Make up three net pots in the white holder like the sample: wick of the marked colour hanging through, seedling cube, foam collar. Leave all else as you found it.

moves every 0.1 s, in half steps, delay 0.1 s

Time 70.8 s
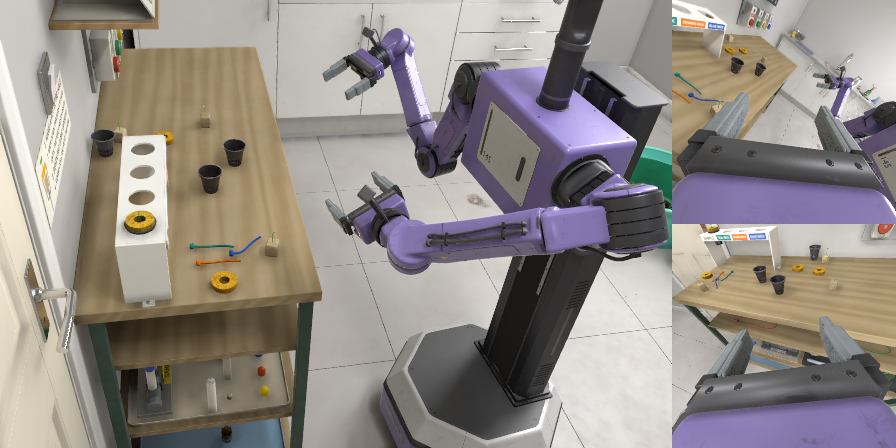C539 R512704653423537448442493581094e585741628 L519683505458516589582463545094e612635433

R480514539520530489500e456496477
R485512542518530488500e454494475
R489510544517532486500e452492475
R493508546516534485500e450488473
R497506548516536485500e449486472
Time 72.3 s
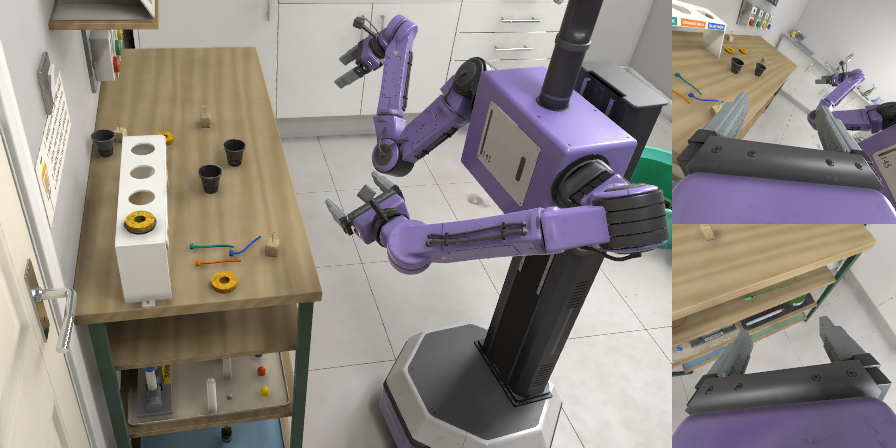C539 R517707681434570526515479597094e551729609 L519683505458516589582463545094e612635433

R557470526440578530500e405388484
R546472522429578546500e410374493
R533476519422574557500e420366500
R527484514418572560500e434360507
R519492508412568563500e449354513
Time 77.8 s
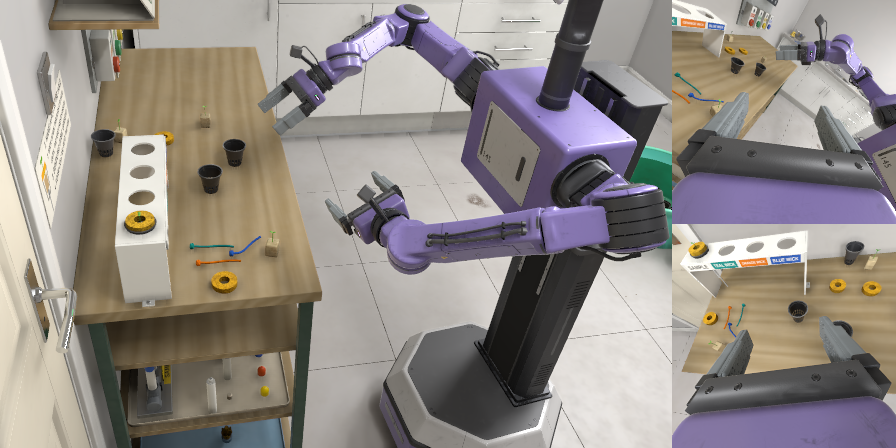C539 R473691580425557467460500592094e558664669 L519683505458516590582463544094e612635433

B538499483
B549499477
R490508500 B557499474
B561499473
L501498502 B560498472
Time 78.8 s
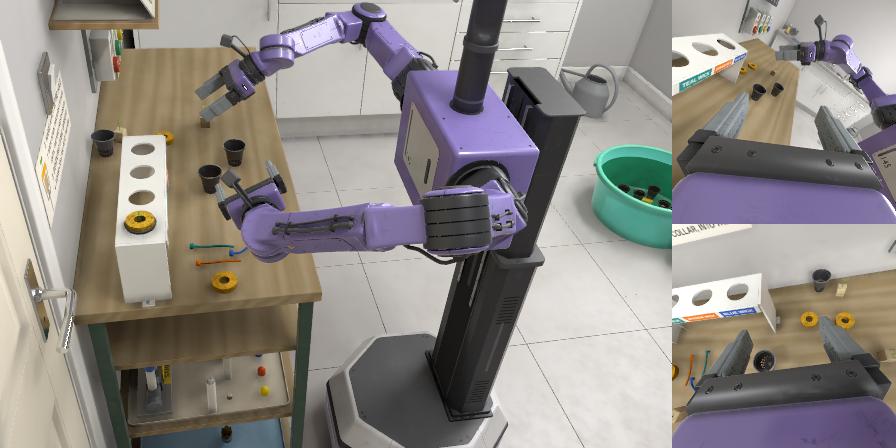C539 R431692592421558479474500597094e531664667 L466683511472516595587463532094e550635426

hold
hold
hold
hold
hold
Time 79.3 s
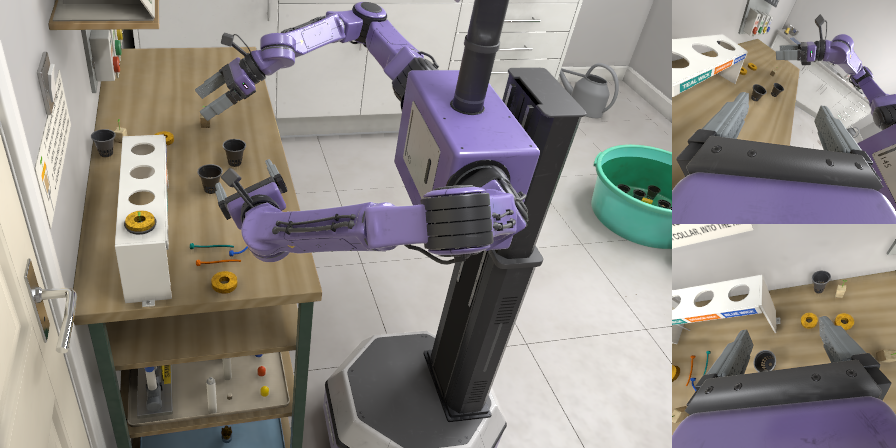C539 R432691591421558479474500597094e530664667 L467683511472516595587463532094e549635425

hold
R502500499
R502510493
R504522486502498499494
R512542473500498497500
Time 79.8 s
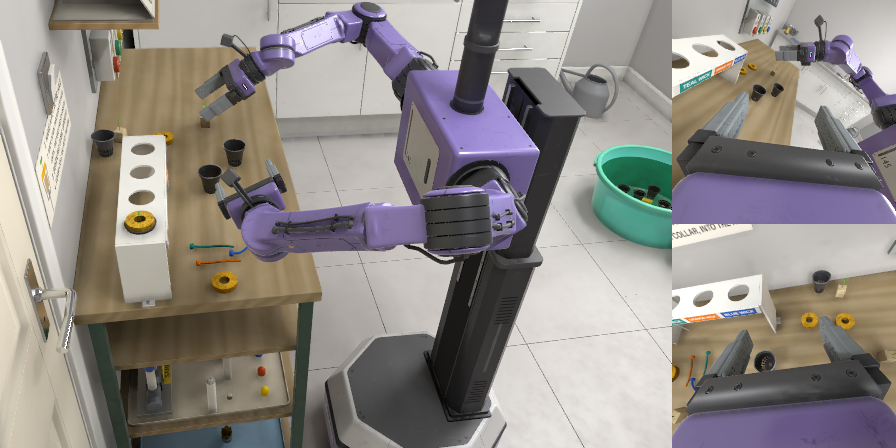C539 R432692591421558479474500597094e530664667 L467683511472516595587463532094e549635425

R516560462500496497489
R521580450500494497500
R522592441502494496496
R522592441501494494500
R522582447501494494500
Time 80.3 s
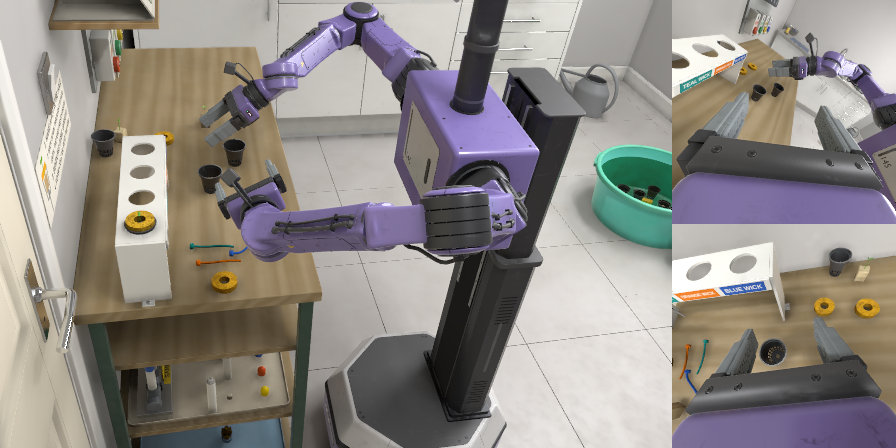C539 R436706582423560477471500596079e525664665 L467683511472516595587463532094e548635425

R519564459
R513544472
R508524484
R502510493500498500497
R502502499500498500497
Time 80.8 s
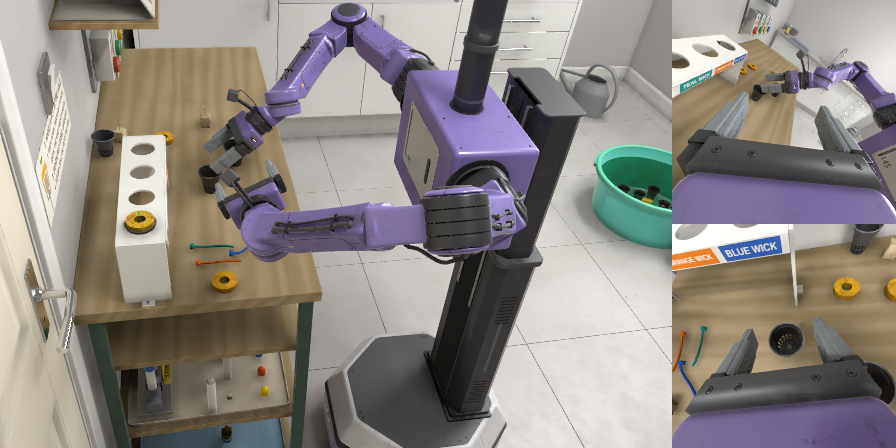C539 R439717575425561475469500595079e518663661 L467683511472516595587463532094e548635425

hold
hold
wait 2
R495504497
R491510495
R487522493
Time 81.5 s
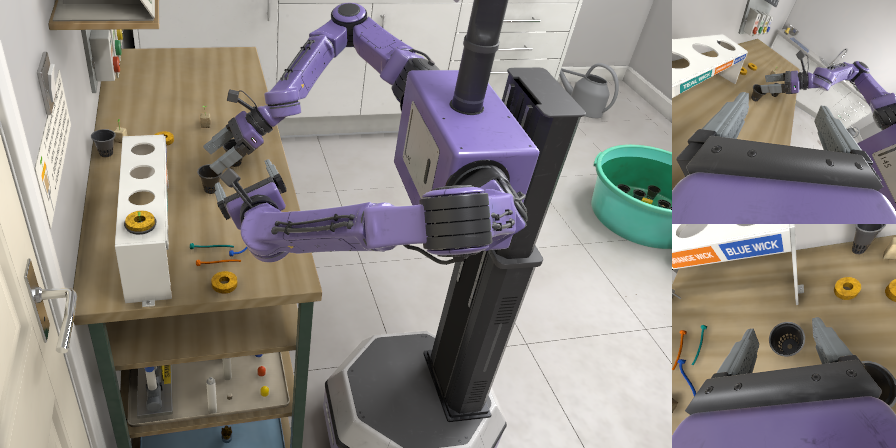C539 R439718575425561474468500595076e518663661 L467683511472516595587463532094e548635425

R486530496502502499492
R490532497
R496526498
R500516500
hold
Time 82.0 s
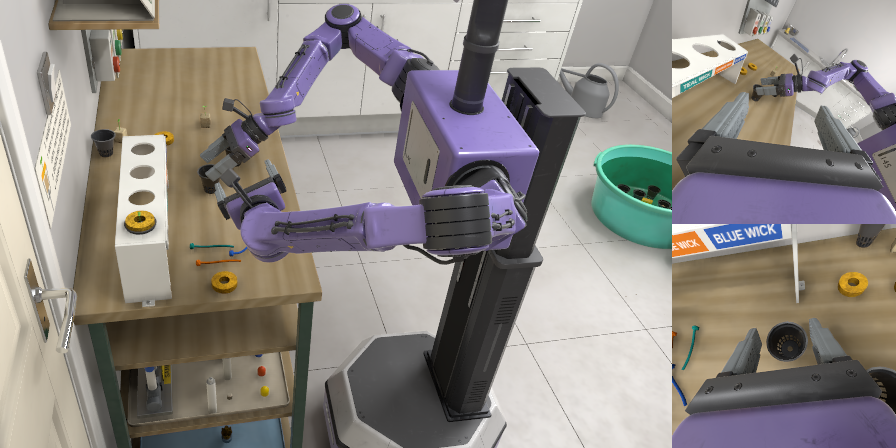C539 R437723573425562476469500595068e515664658 L467683511472516595587463532094e548635425

hold
R500500500500500500493
hold
hold
hold
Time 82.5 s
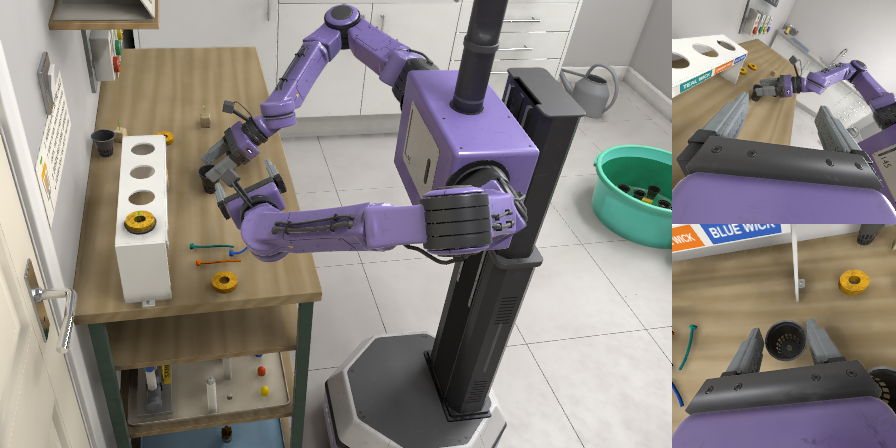C539 R437724574425562476469500595061e514664658 L467683511472516595587463532094e548635425

hold
hold
R500500500500500500497
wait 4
R502488499
R500474497
R496448495
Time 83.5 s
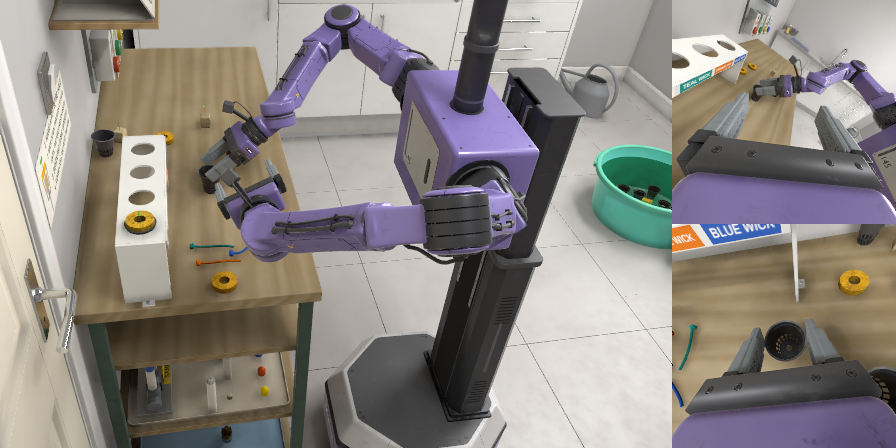C539 R437724574425562476469500595058e515664658 L467683511472516595587463532094e548635425

R488428492
R479408483500502500500
R471396477500504500500
R468388472500506500500
R466386471500506500500
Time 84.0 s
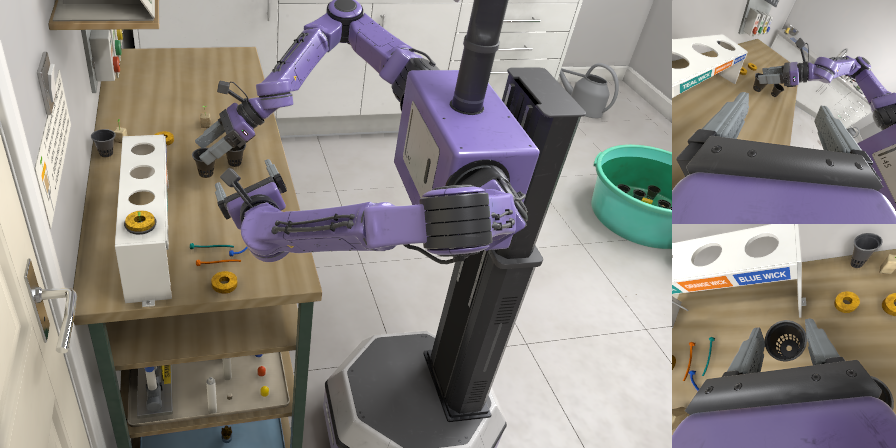C539 R434708571425562476469500595058e514658657 L467683511472516595587463532094e548635425

R470394472
R474406474498504501500
R481430482
R486450488
R492472493500502500500
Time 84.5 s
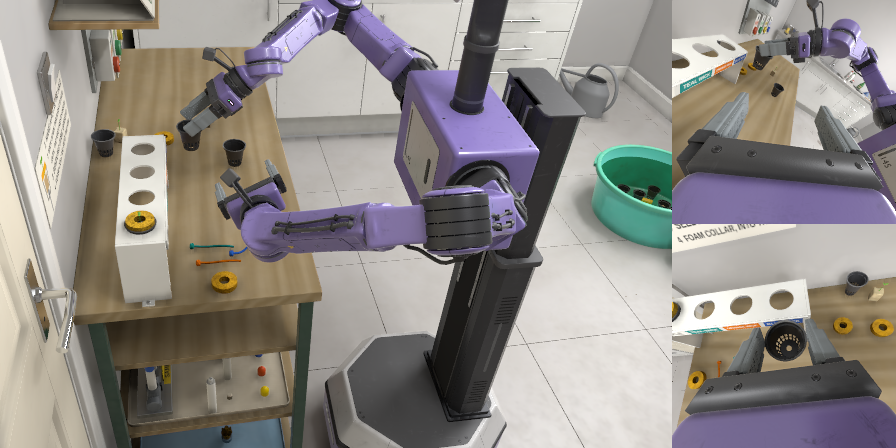C539 R428687565424561479473500596058e511649650 L467683511472516595587463532094e548635425

hold
R499496498
hold
hold
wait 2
R489500499
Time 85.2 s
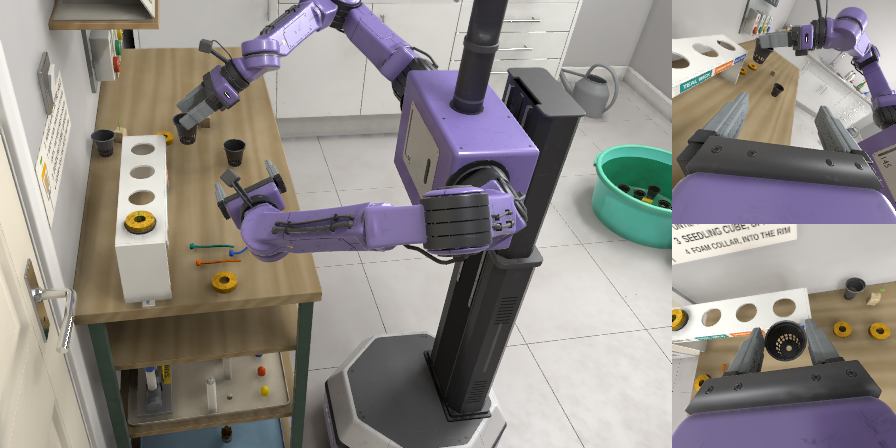C539 R427684564424561479474500596058e510647649 L467683511472516595587463532094e548635425

R474498493
R449496487
R429496482e463502460
R413494477
R406498475
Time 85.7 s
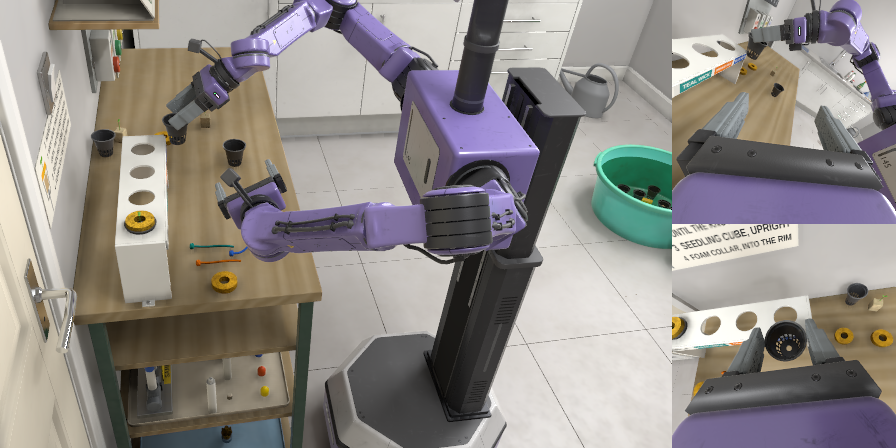C539 R420683563424562479474500596058e507646645 L467683511472516595587463532094e548635425

R416514478
R432534482
R458552490
R481562495
R494562499
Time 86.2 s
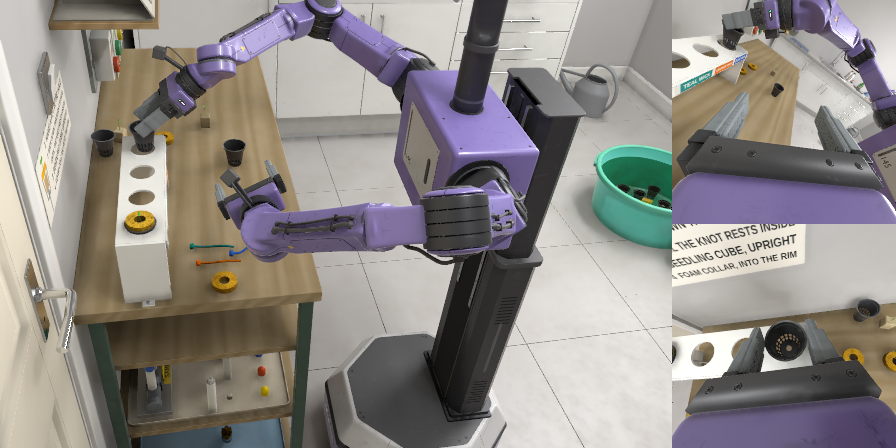C539 R404688558424562479474500596058e498649634 L467683511472516595587463532094e549635425

R500554500
R501542502
R501534502
R500520500
R500510500
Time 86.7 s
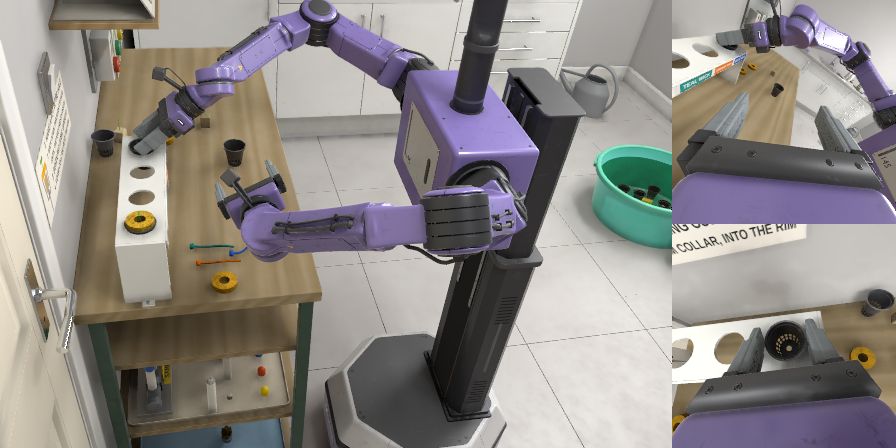C539 R403699558424561479474500596058e497653634 L467683511472516595587463532094e549635425

hold
hold
R500506500500500497511
hold
hold
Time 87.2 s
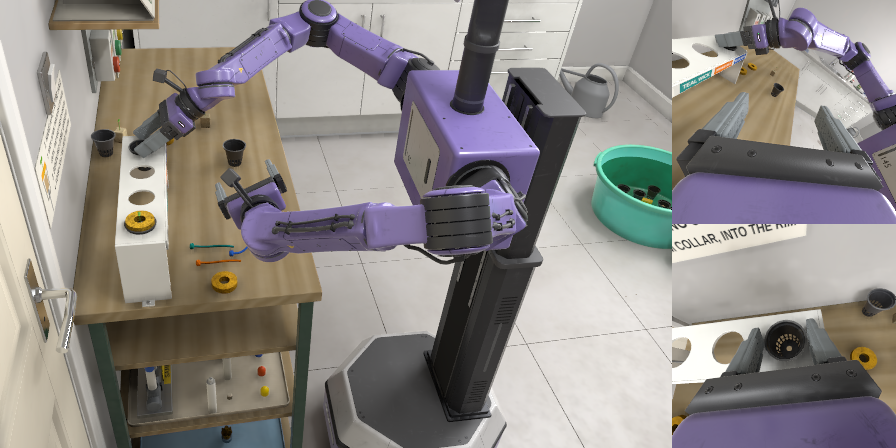C539 R403699558424561479473500596069e497653634 L467683511472516595587463532094e548635425

hold
R500504503
R500494503
R498482507
R488472530498502501500
R476470557500504503500
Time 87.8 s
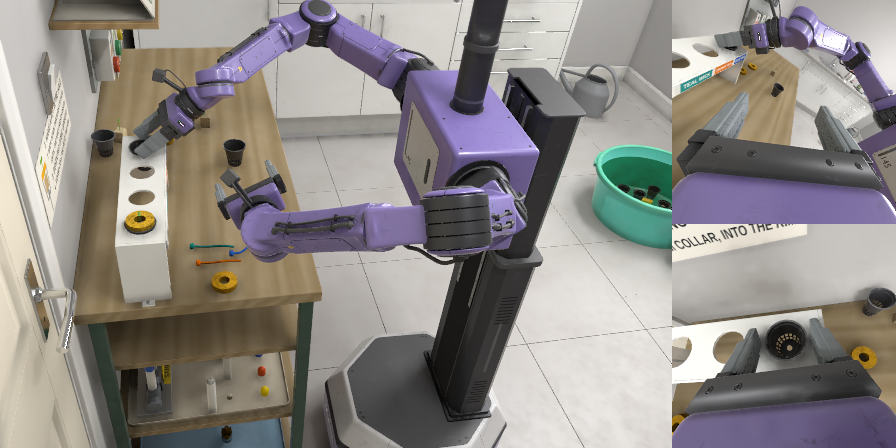C539 R403698558424562479474500596069e497653634 L467683511472516595587463532094e549635425

R462480587498506504500
R452492607498506504500
R447500619499506506500
R448502624499506506500
R448500624499508506500
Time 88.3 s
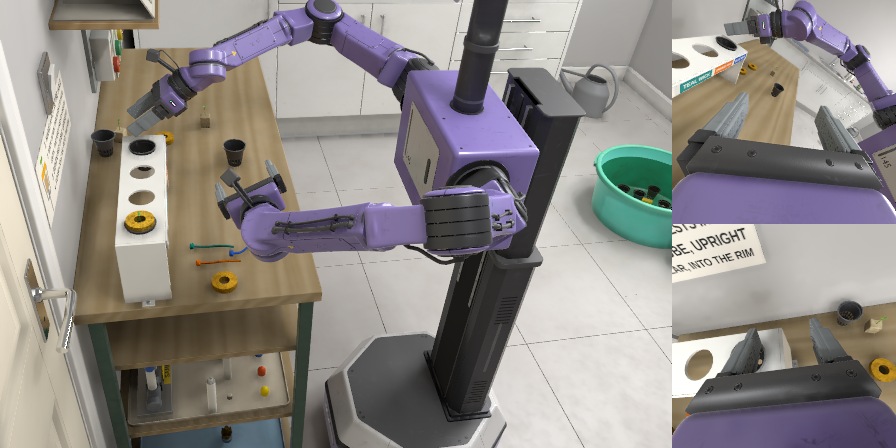C539 R396695573422560481477501597069e501654641 L467683511472516595587463532094e548635425

R446502622499508506503
R443514617499508506500
R436530610499508506500
R431556583499508506500
R428578555499510506505
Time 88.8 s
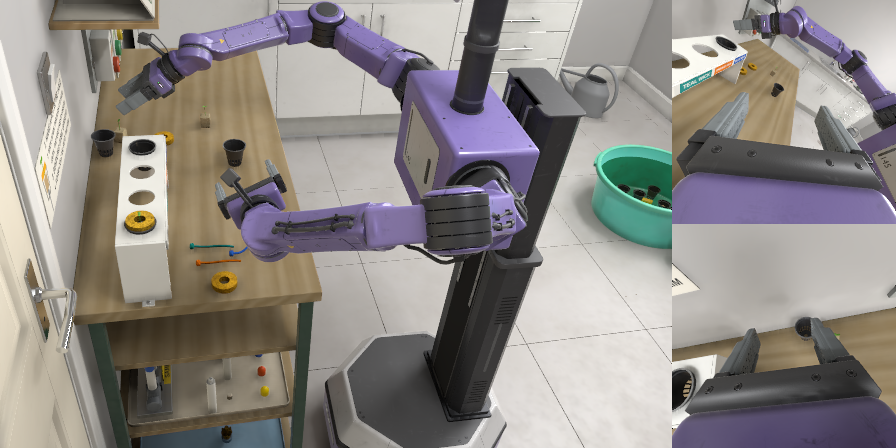C539 R382697600419557485482500598072e502659645 L467683511472516595587463532094e549635425

R436590523499508506500
R444588504499508506500
R461572496
R472552494500504503500
R485528494
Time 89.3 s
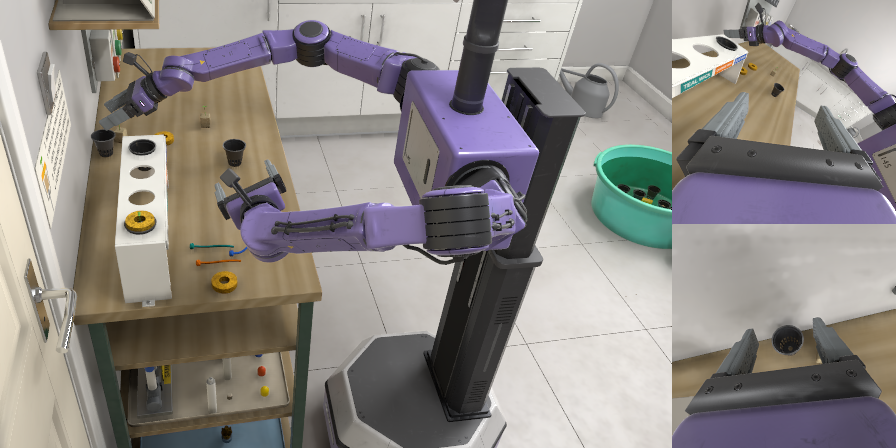C539 R369714607416554489488500599077e495668635 L467683511472516595587463532094e549635425

hold
R498502497
hold
hold
hold
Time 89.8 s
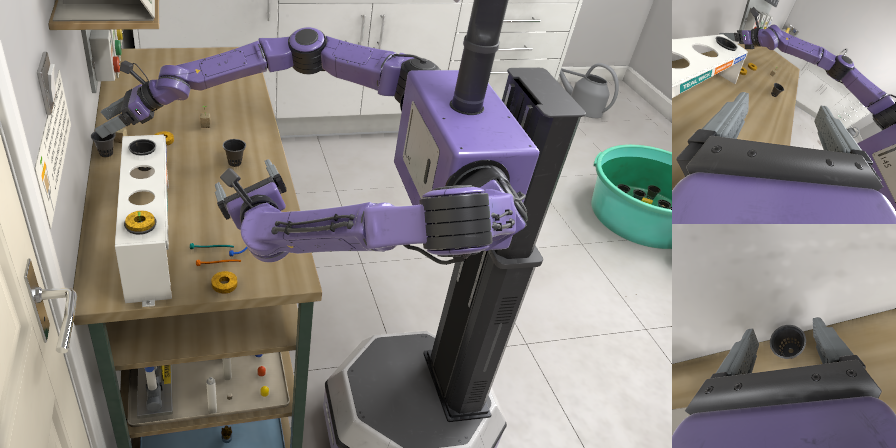C539 R367717606416553490489500599077e493670632 L467683511472516595587463532094e548635425

hold
R494504499
R489510499
R485522497
R483530498500500500491
R488530497
R494526499
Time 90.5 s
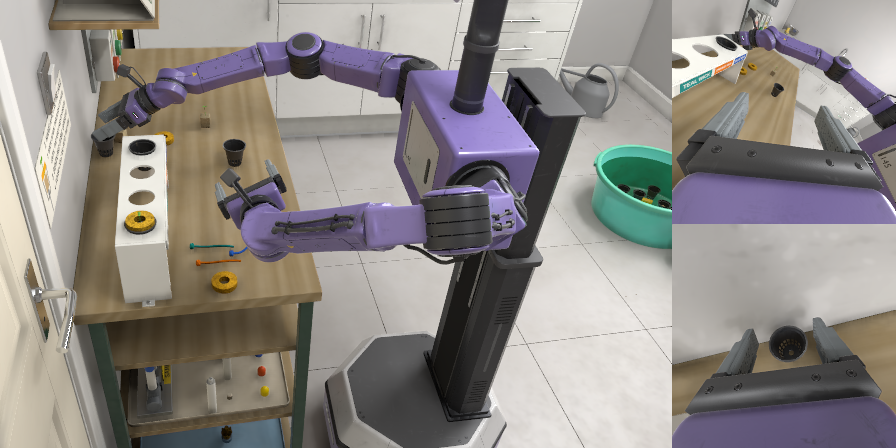C539 R365720606416553490488500599075e491673628 L467683511472516595587463532094e549635425

R500516500
R501508502
hold
R500500500500500500493
hold
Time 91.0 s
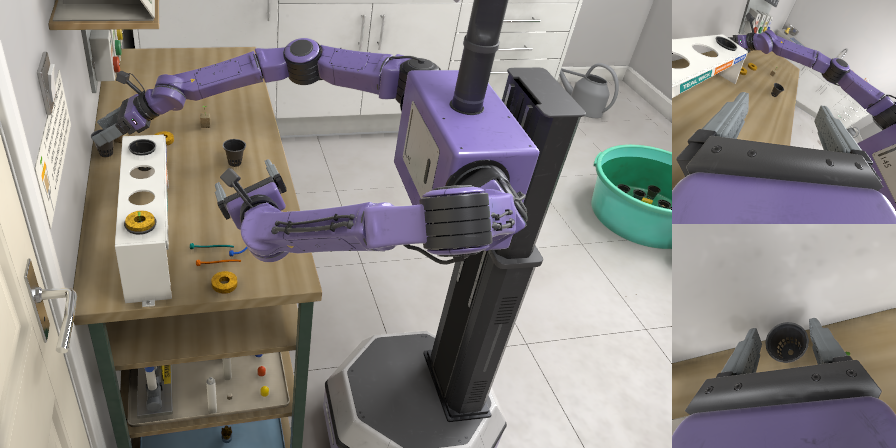C539 R364724606416553490488500599068e491675627 L467683511472516595587463532094e548635425

hold
hold
hold
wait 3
R500500500501500502497
hold
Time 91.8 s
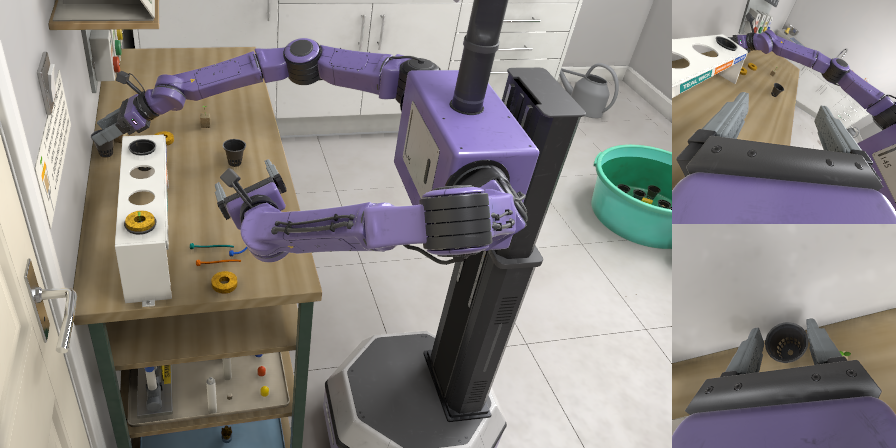C539 R364724606416553490488500599061e491675627 L467683511472516595587463532094e548635425

hold
hold
hold
hold
hold
R500486500
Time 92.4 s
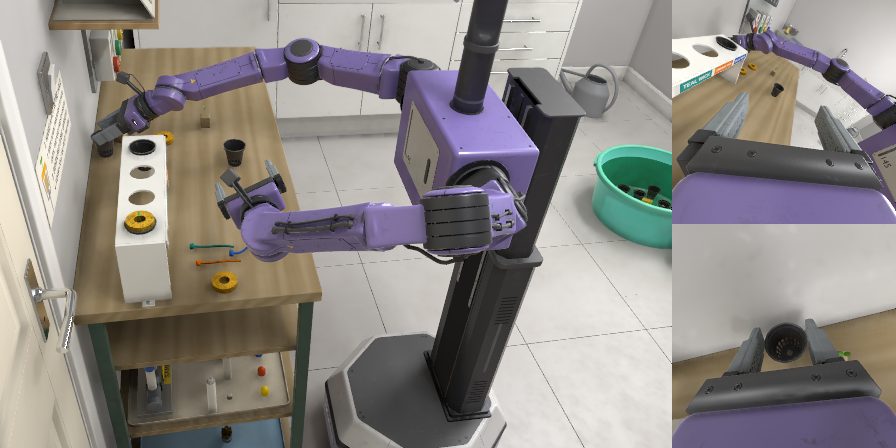C539 R364724606416553490488500599058e491675627 L467683511472516595587463532094e548635425

R504472502
R524458504
R552454510
R584456515499498498500
R609462521e578466614
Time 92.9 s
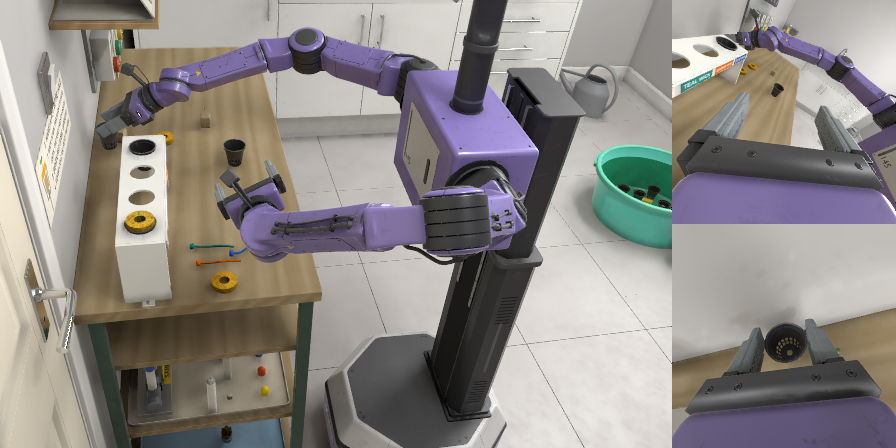C539 R369717607415553490488500599058e493671632 L467683511472515595587463532094e548635425

R623468522e595480616
R627468519500496500500
R626464507
R624462488500496500500
R611460460
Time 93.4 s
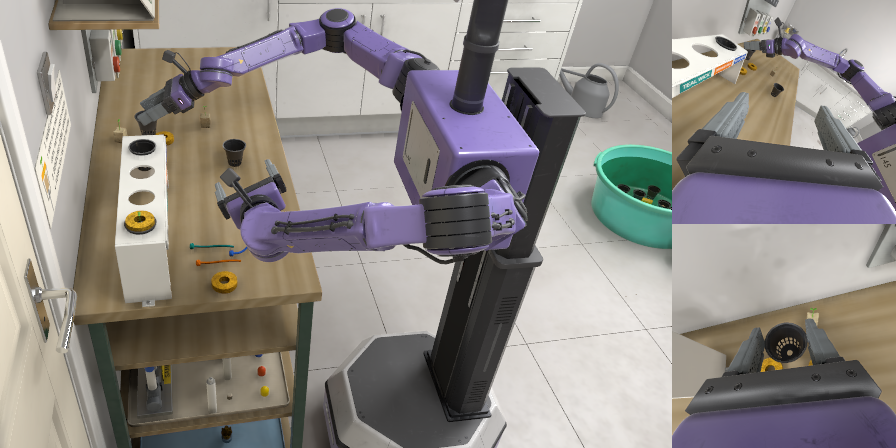C539 R394710611416553489487500599058e511666655 L467683511472516595587463532094e548635425

R596458431500496500500
R574458407
R558460390
R546462381500498497500
R541460378500496497500
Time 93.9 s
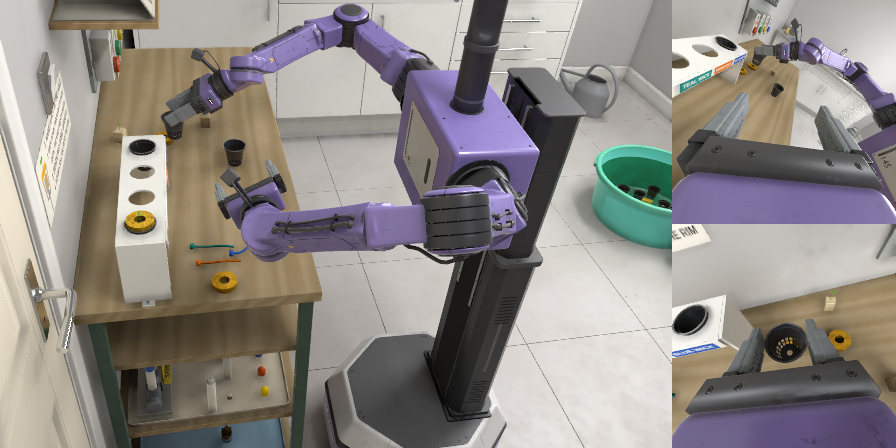C539 R412701595416552487485500599058e519664661 L467683511472516595587463532094e548635425

R541460378
R541460378500496500500
R540462381
R539462379e447464437
R539462379500498500500e448464432
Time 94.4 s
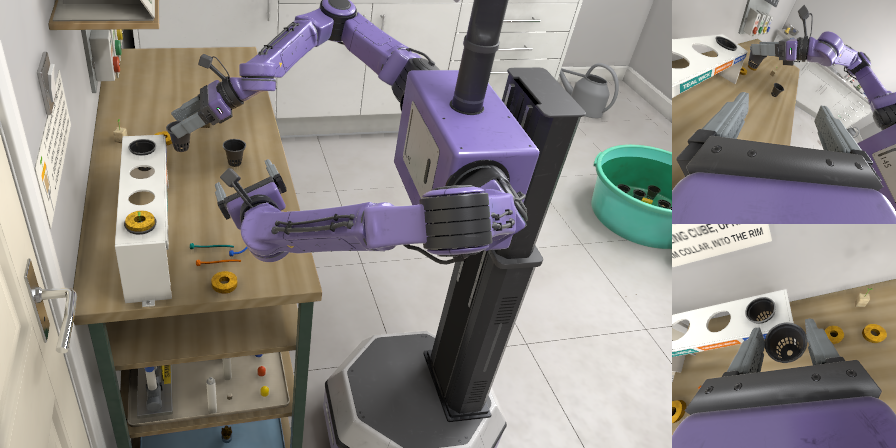C539 R421693570416553486483500599058e509656652 L467683511472516595587463532094e548635425

R539462379
R537464389500496500500
R534468401
R527474425
R519482447
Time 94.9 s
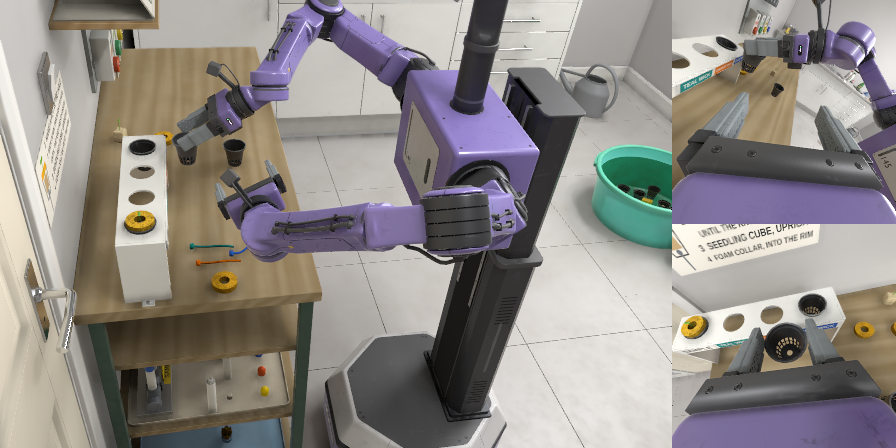C539 R429686548417553484481500598058e500648636 L467683511472516595587463532094e548635425

R510490471
hold
R500498497
hold
hold
hold
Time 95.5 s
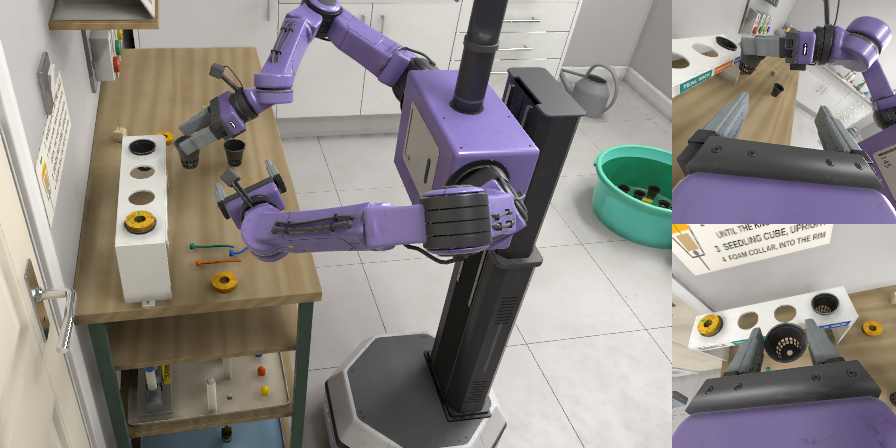C539 R432684541417553484481500598058e498646631 L467683511472516595587463532094e548635425

hold
R489500499
R473498496
R451498490
R432496488
R414496485
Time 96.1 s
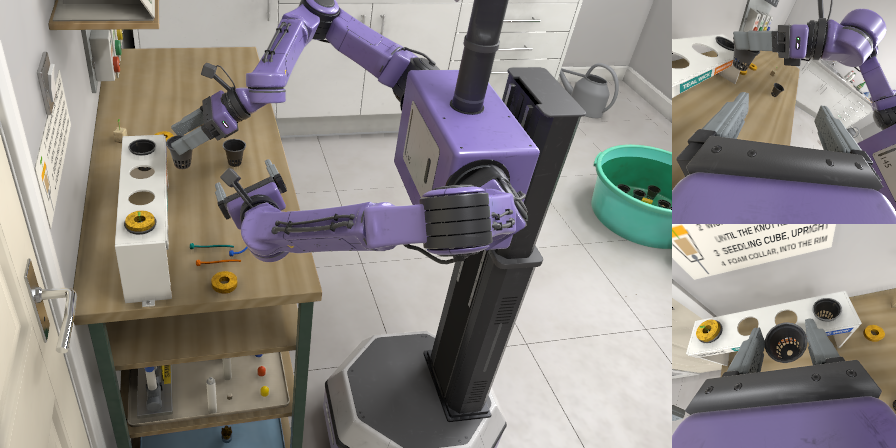C539 R426683540417553484481500598058e497646629 L467683511472516595587463532094e548635425

R406496485
R414510485
R428528486
R454548491
R476560496
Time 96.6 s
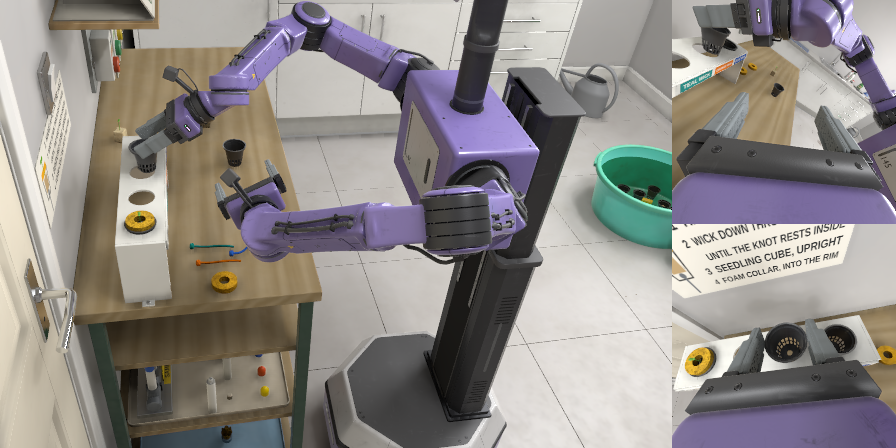C539 R409686536417553484481500598058e492650621 L467683511472516595587463532094e548635425

R494560499
R498552501
R501542502
R500532500
R500520500
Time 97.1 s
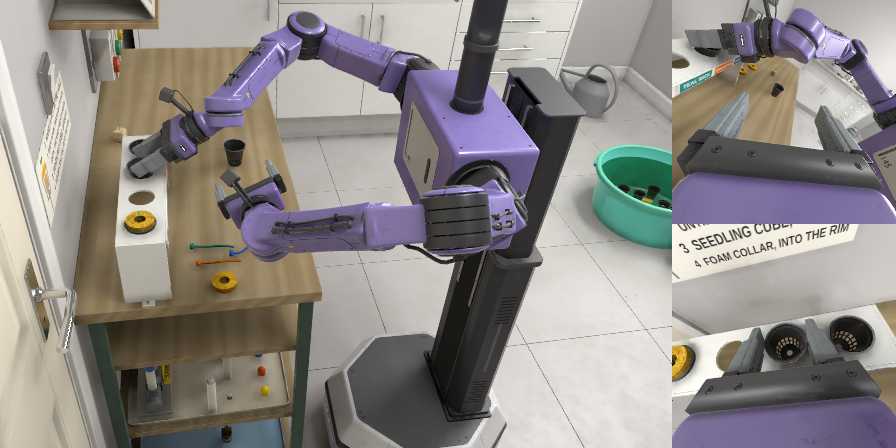C539 R407697536417553484481500598058e490655619 L467683511472516595587463532094e548635425

hold
hold
hold
R500500500500500500511
hold
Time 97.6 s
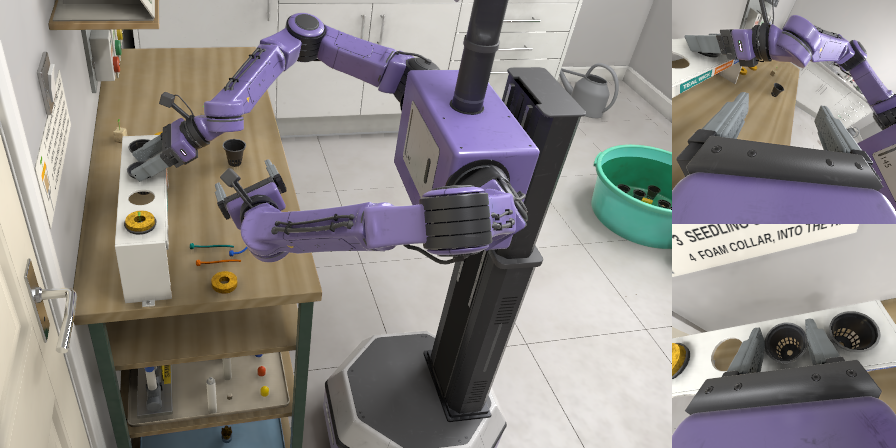C539 R407699536417553484481500598059e490656619 L467683511472516595587463532094e548635425

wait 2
R503496500
R503486500
R506474501
R531470506499496498500
R559474517500492497500
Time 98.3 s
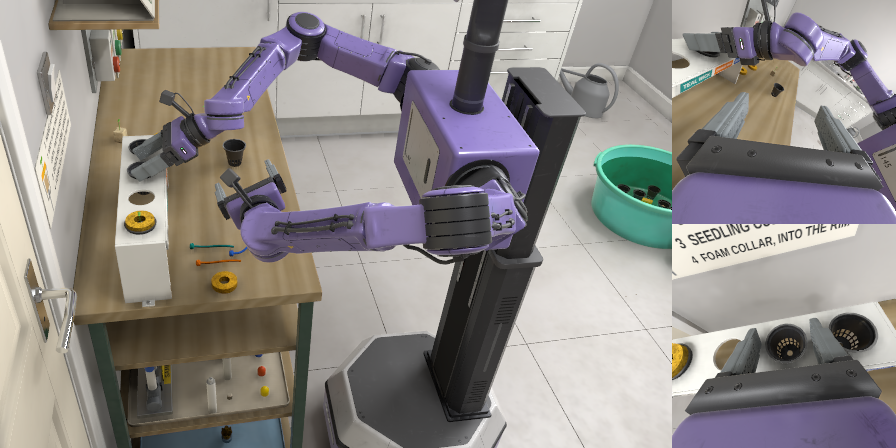C539 R407697536417553484481500598069e490656619 L467683511472516595587463532094e548635425

R581492540502488496500
R588510568502486496500
R579530593503486495500
R569538606502486493500
R561542612502486493500
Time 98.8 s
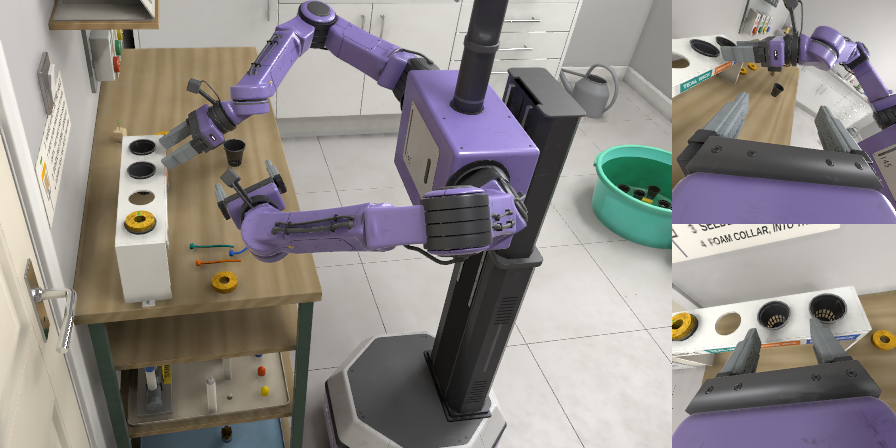C539 R422696546419555478473499596069e497654635 L467683511472515595587463532094e548635425

R557542613501484494503
R555544614501484494500
R555544614502486493500
R557544616502486493500
R557544616503486495500
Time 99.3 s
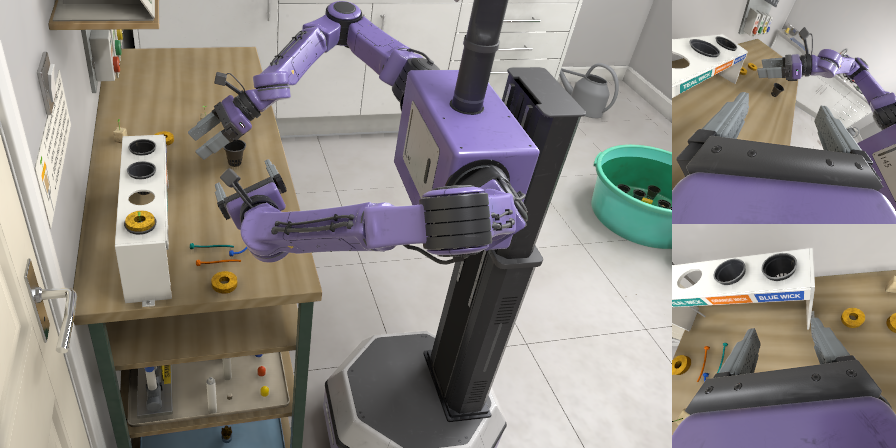C539 R434704570425558470463500593072e516662659 L467683511472516595587463532094e548635425

R557544616502486496500
R554544613502486496505
R552540607501486494500
R545536595501488494500
R536528574502490496500
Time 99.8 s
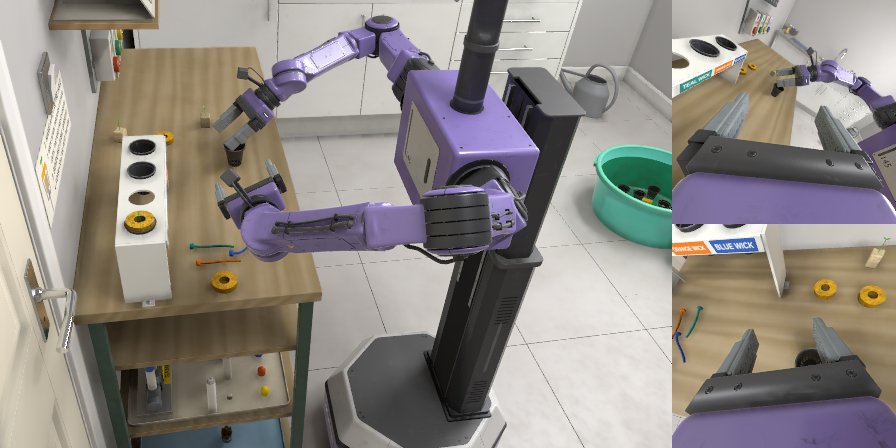C539 R445713594430561463453500588077e544675672 L467683511472516595587463532094e548635425

R524520553
R514510530502496499500
hold
hold
hold
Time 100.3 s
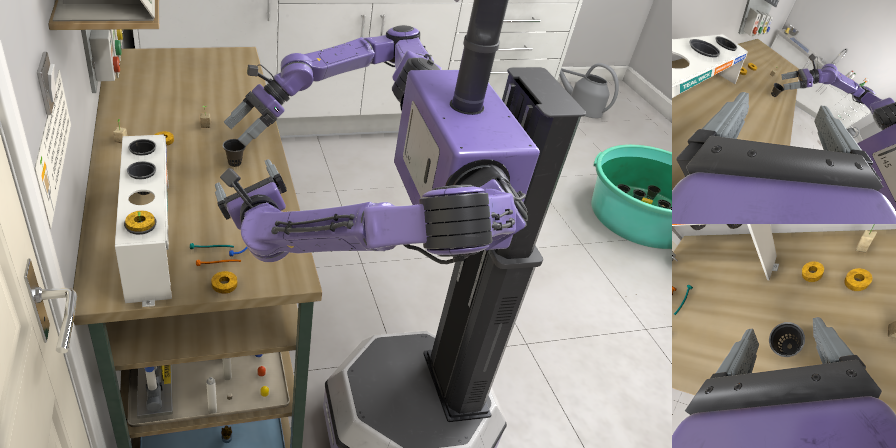C539 R450717605433563460449500586077e557680673 L467683511472516595587463532094e548635425

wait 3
R496506495
R491512492
R487522490
R487530490500500500491
R492532493
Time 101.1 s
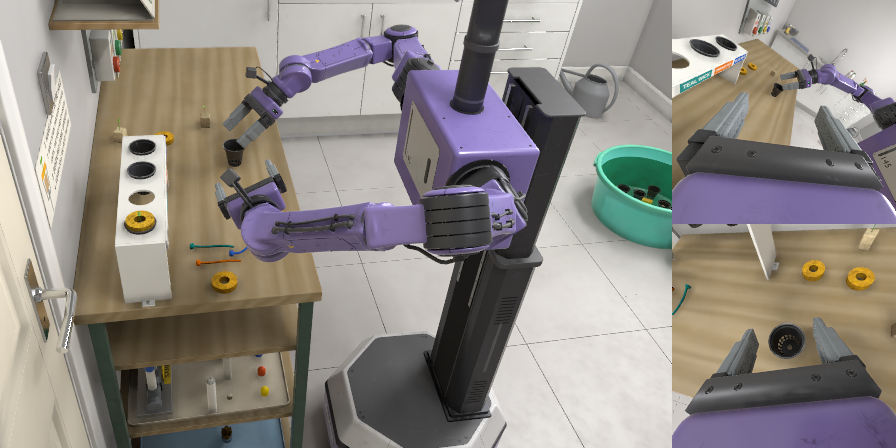C539 R449719604433563460449500586077e555679673 L467683511472516595587463532094e548635425

R498526497
R502516499
hold
R500502500
R500500500500500500493
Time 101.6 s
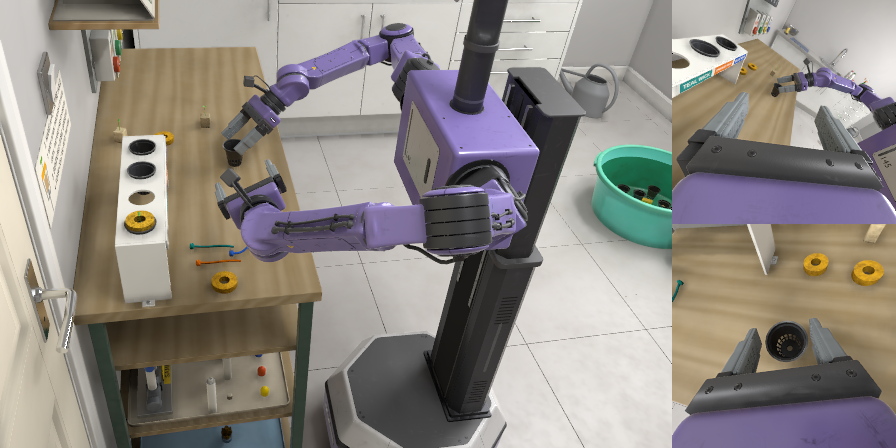C539 R448724603433563460449500586068e553679673 L467683511472516595587463532094e548635425

hold
hold
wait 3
R500500500500500500497
hold
hold
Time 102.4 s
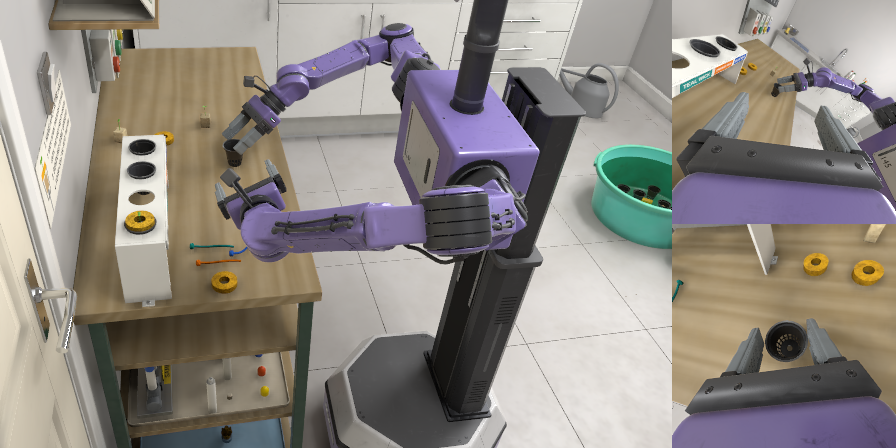C539 R448724603433563460449500586061e553679673 L467683511472516595587463532094e548635425

hold
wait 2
R500488500
R499472496
R494454477
R490444452
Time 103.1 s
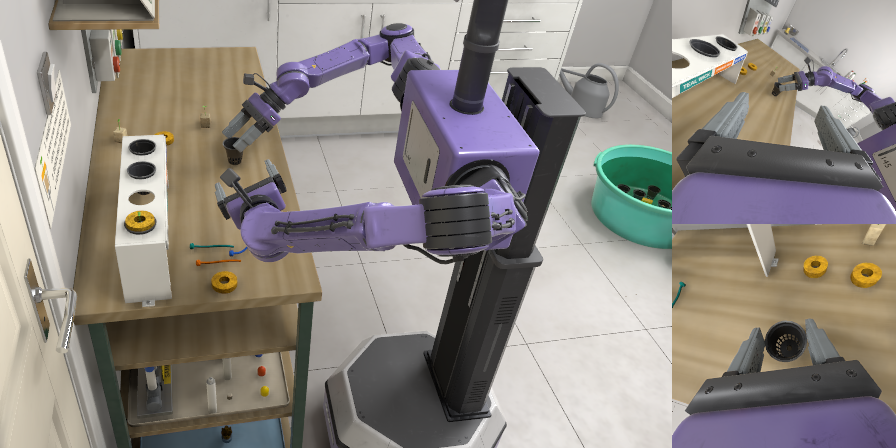C539 R448721603433563460449500586058e553679673 L467683511472516595587463532094e548635425

R484444423
R480444401
R476446386
R476446381e386446466
R476448381
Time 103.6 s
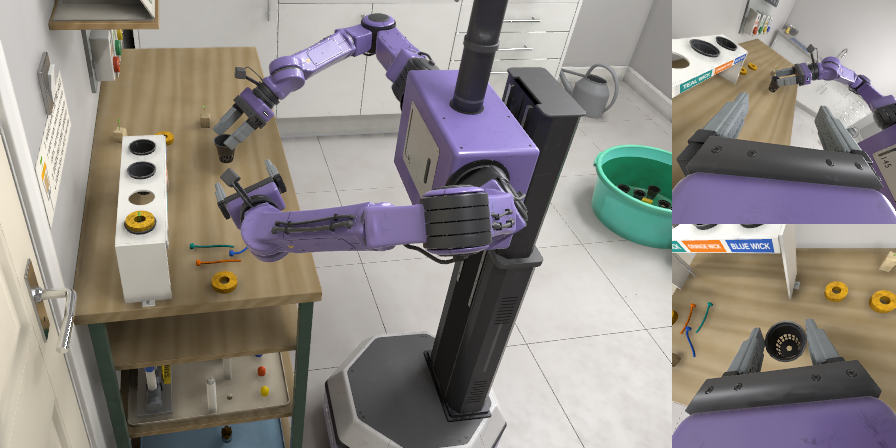C539 R444710585433563461449500586058e538672671 L467683511472516595587463532094e548635425

R478448379
R476448381
R476446381
R478448382
R478446382
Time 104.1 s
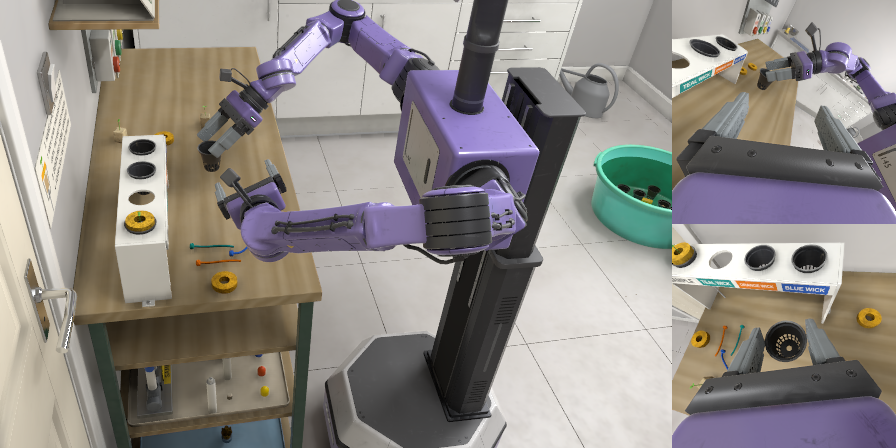C539 R439699560433563461449500586058e515660658 L467683511472516595587463532094e548635425

R479448381
R478448382
R478452389
R481456403
R487466426
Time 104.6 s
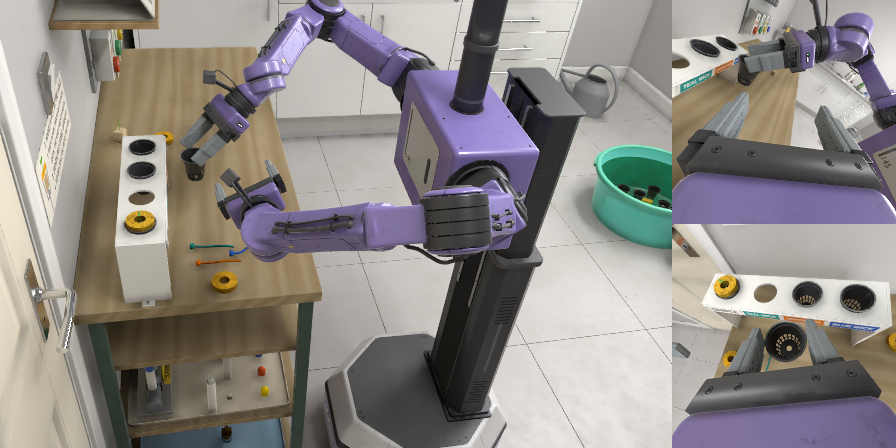C539 R435688535433563461449500586058e500649638 L467683511472516595587463532094e548635425

R492474448
R496484473
hold
R499498498
hold
